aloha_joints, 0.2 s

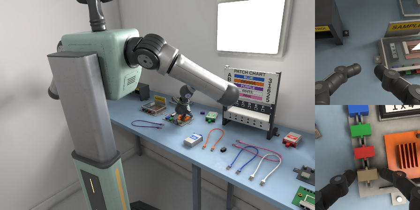R joints 27 54 -53 117 -63 -30 144, 416 -169 27, 18 33 -93, 94 -32 7, 33, tips 0 -26 145, 23 97 133, 0 25 147, -23 94 137. L joints -4 45 1 129 -62 -40 163, 507 246 161, 64 -28 -71, -42 -91 -3, 18, tips 0 19 145, 23 -101 130, 0 -17 146, -23 -98 133. Torso joints 842. Base. Camera -632 -690 660, 77 49 -40, 50 -86 -9
[-0.077, 0.783, 0.015, 2.256, -1.077, -0.702, 2.852, 0.14, 0.000, 0.019, 0.145, 0.023, -0.101, 0.130, 0.000, -0.017, 0.146, -0.023, -0.098, 0.133, 0.477, 0.945, -0.922, 2.042, -1.096, -0.524, 2.520, 0.26, 0.000, -0.026, 0.145, 0.023, 0.097, 0.133, 0.000, 0.025, 0.147, -0.023, 0.094, 0.137, 0.842, 0.000, 0.000, 0.000]

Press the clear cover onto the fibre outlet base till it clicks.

[0.120, 0.646, -0.202, 2.186, -1.093, -0.890, 2.878, 0.16, 0.000, 0.019, 0.145, 0.023, -0.102, 0.129, 0.000, -0.019, 0.146, -0.023, -0.103, 0.128, 0.476, 0.959, -0.912, 2.059, -1.097, -0.512, 2.527, 0.26, 0.000, -0.026, 0.145, 0.023, 0.102, 0.129, 0.000, 0.025, 0.147, -0.023, 0.101, 0.131, 0.842, 0.000, 0.000, 0.000]
